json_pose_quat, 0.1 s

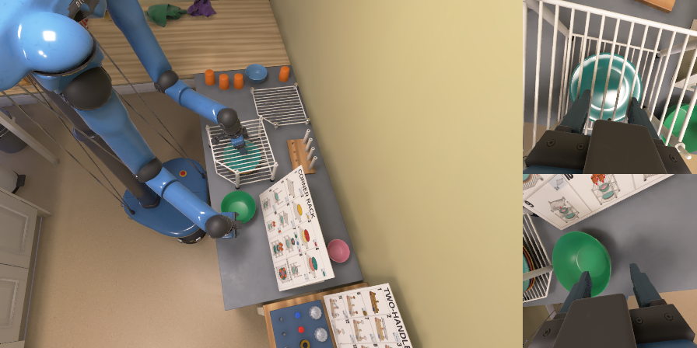R 410 -417 900, 27 27 -92, -4 -96 -29, 64. L 465 -83 953, 25 4 -97, 15 -99 0, 61. Base. Camera 403 -724 1997, 11 43 -90, 99 -11 7
{"right": {"position": [0.410, -0.417, 0.900], "rotation": [0.144, -0.980, 0.041, -0.132], "gripper": 0.064}, "left": {"position": [0.465, -0.083, 0.953], "rotation": [0.011, -0.989, -0.073, -0.128], "gripper": 0.061}, "base": [0.000, 0.000, 0.000]}

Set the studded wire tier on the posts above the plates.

{"left": {"position": [0.465, -0.083, 0.951], "gripper": 0.051}}
